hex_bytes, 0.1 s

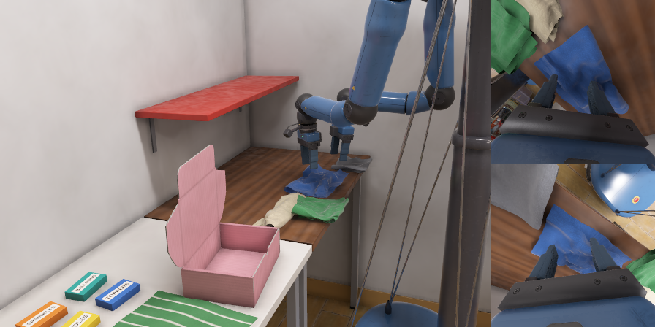R 338 539 1734, -11 99 5, 30 8 -95, 63. L 213 539 1640, 5 100 -2, -30 3 95, 58. Base. Camera 642, -1 31 95, 100 5 0

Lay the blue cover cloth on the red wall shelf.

7D48307E17FE7E78DB55380385D7E77F68048E1615800800800
